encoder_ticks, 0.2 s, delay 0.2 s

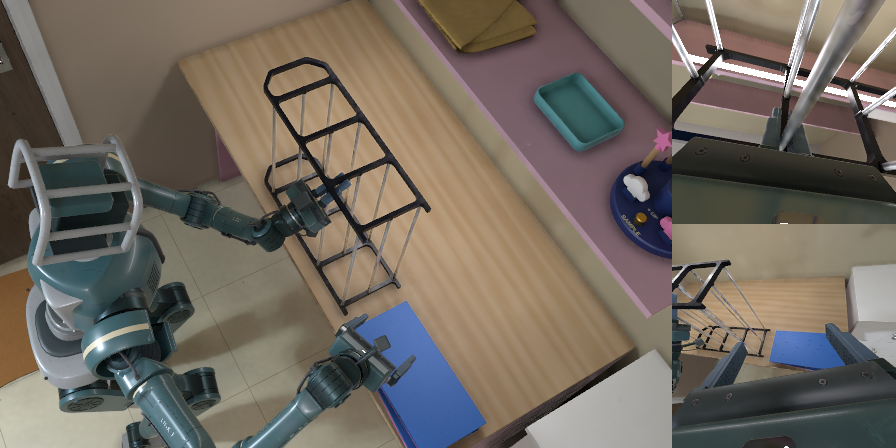R joints 111 75 -69 87 -76 77 -9, 513 -413 446, 74 36 -57, 44 -90 0, 110. L joints 48 -10 -46 93 -66 -61 58, 584 -25 402, 88 13 45, -15 99 0, 10. Torso joints 309. Base. Camera 153 -778 1728, 25 43 -87, 93 -36 8
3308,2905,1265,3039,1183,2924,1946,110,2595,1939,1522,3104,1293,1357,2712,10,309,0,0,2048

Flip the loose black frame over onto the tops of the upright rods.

3308,2904,1265,3038,1182,2924,1946,110,2588,1942,1517,3102,1285,1359,2721,0,309,0,0,2048
